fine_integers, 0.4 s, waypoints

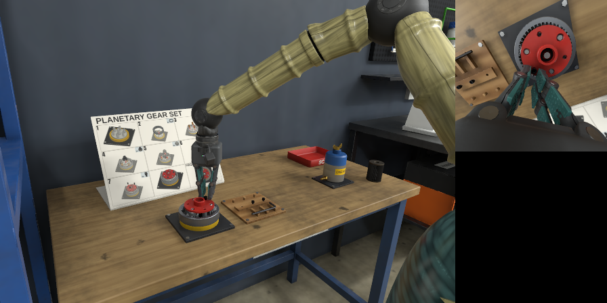R 773 -69 80, -1 0 -100, 69 73 0, 14. Base. Camera 66 376 473, 77 -56 -31, -58 -81 3
77258,-6898,8044,-11580,-29139,28,1369,0,0,0

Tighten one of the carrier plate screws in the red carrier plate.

77376,-6870,7990,-10321,-29580,-42,0,17,0,-3
